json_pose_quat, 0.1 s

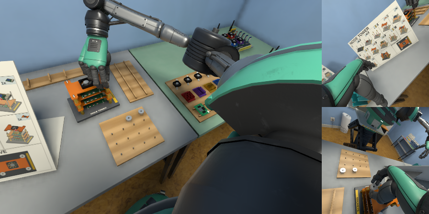R 492 -227 121, -1 2 -100, -66 75 2, 19, tips 15 29 124, 24 63 125, 6 64 125, -10 41 66, -21 39 59. L 383 372 213, 0 0 -100, -88 48 0, 96, tips 15 12 123, 21 -106 124, 4 -106 125, -13 -107 122, -28 -104 102. Base. Head -46 46. Camera 111 -57 484, 39 -50 -78, -71 -70 9
{"right": {"position": [0.492, -0.227, 0.121], "rotation": [0.004, 0.355, -0.935, -0.010], "gripper": 0.019, "thumb": [0.015, 0.029, 0.124], "index": [0.024, 0.063, 0.125], "middle": [0.006, 0.064, 0.125], "ring": [-0.010, 0.041, 0.066], "little": [-0.021, 0.039, 0.059]}, "left": {"position": [0.383, 0.372, 0.213], "rotation": [0.001, 0.512, -0.859, -0.001], "gripper": 0.096, "thumb": [0.015, 0.012, 0.123], "index": [0.021, -0.106, 0.124], "middle": [0.004, -0.106, 0.125], "ring": [-0.013, -0.107, 0.122], "little": [-0.028, -0.104, 0.102]}, "base": [0.000, 0.000, 0.000], "head": [-0.799, 0.804]}

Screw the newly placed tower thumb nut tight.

{"right": {"position": [0.491, -0.228, 0.121], "rotation": [0.004, 0.297, -0.955, -0.010], "gripper": 0.016, "thumb": [0.015, 0.031, 0.124], "index": [0.024, 0.062, 0.125], "middle": [0.006, 0.062, 0.125], "ring": [-0.010, 0.041, 0.065]}}
